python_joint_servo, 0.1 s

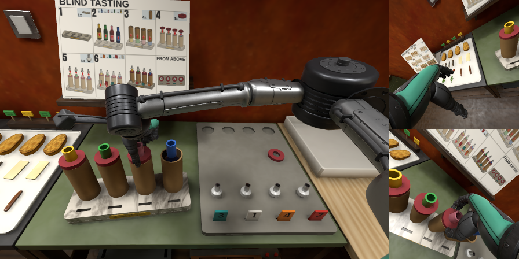R joints 98 30 -95 110 54 -89 96, 499 -39 181, 0 1 -100, 97 -26 0, 51, tips 15 14 124, 24 80 125, 7 80 125, -10 43 56, -22 42 51. L joints 79 99 -66 126 77 -62 32, 430 369 242, 0 0 -100, -100 0 0, 96, tips 15 12 123, 21 -106 124, 4 -106 125, -13 -107 122, -28 -104 102. Torso joints 272. Base. Head -22 33. Camera 124 -33 539, 72 -31 -62, -37 -93 3
right.servo_j([1.709, 0.530, -1.662, 1.915, 0.939, -1.548, 1.678])
right.gripper.move(0.051)
right.move_thumb(0.015, 0.014, 0.124)
right.move_index(0.024, 0.080, 0.125)
right.move_middle(0.007, 0.080, 0.125)
right.move_ring(-0.010, 0.043, 0.056)
right.move_little(-0.022, 0.042, 0.051)
left.servo_j([1.372, 1.721, -1.155, 2.203, 1.351, -1.083, 0.566])
left.gripper.move(0.096)
left.move_thumb(0.015, 0.012, 0.123)
left.move_index(0.021, -0.106, 0.124)
left.move_middle(0.004, -0.106, 0.125)
left.move_ring(-0.013, -0.107, 0.122)
left.move_little(-0.028, -0.104, 0.102)
torso.move(0.272)
base.move(0.000, 0.000, 0.000)
head.move(-0.376, 0.580)

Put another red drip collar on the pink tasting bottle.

right.servo_j([1.709, 0.533, -1.661, 1.915, 0.942, -1.547, 1.675])
right.gripper.move(0.038)
right.move_thumb(0.015, 0.013, 0.124)
right.move_index(0.023, 0.081, 0.125)
right.move_middle(0.007, 0.081, 0.125)
right.move_little(-0.021, 0.042, 0.051)
left.servo_j([1.373, 1.720, -1.154, 2.202, 1.351, -1.084, 0.565])
head.move(-0.374, 0.578)
